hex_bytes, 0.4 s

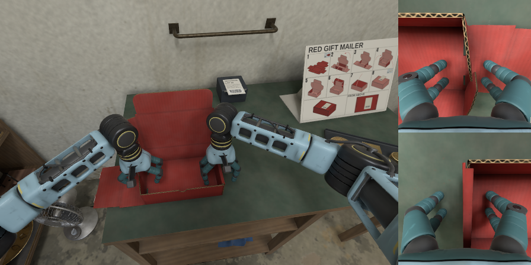R 66 571 321, 2 98 -21, -99 -1 -14, 72, tips 19 -44 131, 19 44 131, -19 49 133, -19 -44 131. L -172 561 308, 7 100 1, -99 7 -13, 60, tips 19 39 125, 19 -37 125, -19 -38 125, -19 40 127. Base. Camera 593, 0 75 67, 100 0 0

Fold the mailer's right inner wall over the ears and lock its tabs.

8028067FF8008008005BB8008008008008008008007E17F18008008007C47F462CB9B7EF7F760780181A8028007D180B8007E87FF8008147FB800800800
